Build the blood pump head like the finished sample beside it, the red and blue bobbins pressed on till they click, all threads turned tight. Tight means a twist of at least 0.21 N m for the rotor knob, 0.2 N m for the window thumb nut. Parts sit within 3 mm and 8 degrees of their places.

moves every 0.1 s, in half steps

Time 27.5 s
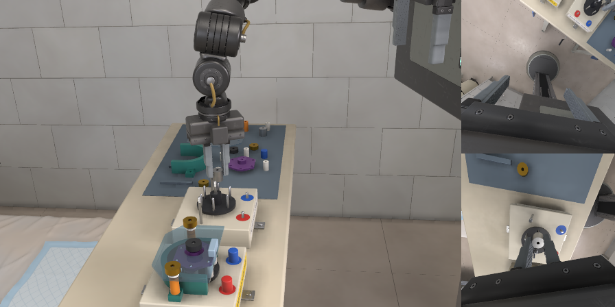C525 R487630507499600500597501525022e505535560 L570557463500600500483500599110e576477397

R500510500
R500510500
R500508500
R502508499
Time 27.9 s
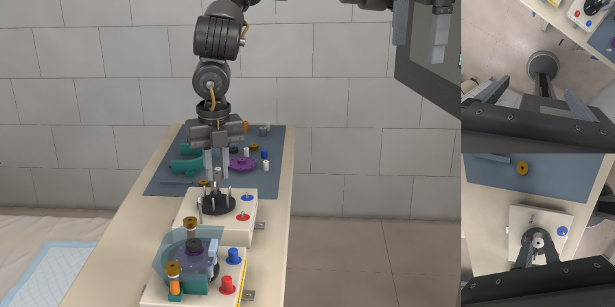C525 R486632507499600500597501525022e505537559 L570557463500600500483500599110e576477397

R503508500
hold
hold
hold
R500514500
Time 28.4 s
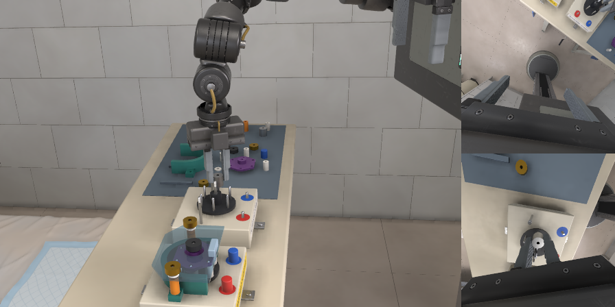C525 R487633507499600500597501525022e505537559 L570557463500600500483500599110e576477397

R500530500
R500534500
R500526500500502500510
R500512500500502500507
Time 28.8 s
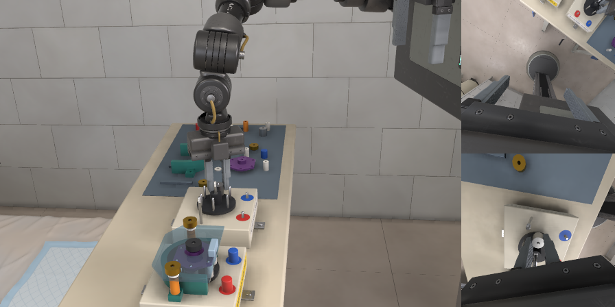C525 R487639507499600500597501525022e504542559 L570557463500600500483500599110e576477397

R500504500500500500500
hold
hold
hold
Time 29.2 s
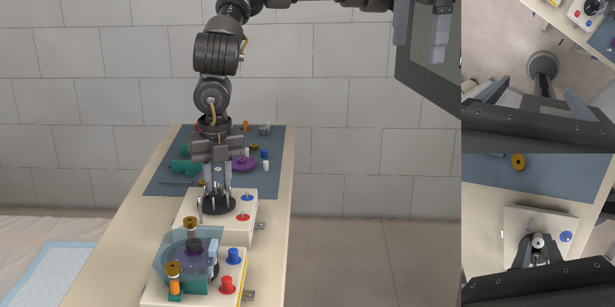C525 R487639507499600500597501525029e504542558 L570557463500600500483500599110e576477397

R500482500
R501462502
R504442512500504500500e502456516
R508436527500508500503e503448533
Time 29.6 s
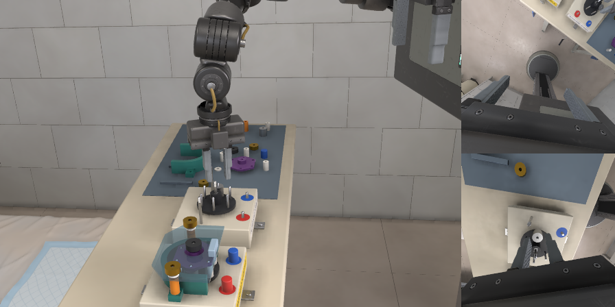C525 R487630508499600500597501523029e504537560 L570557463500600500483500599110e576477397

R516450559500514500500
R525476587500520500500
R528498603500522500500
R528510606499520498500
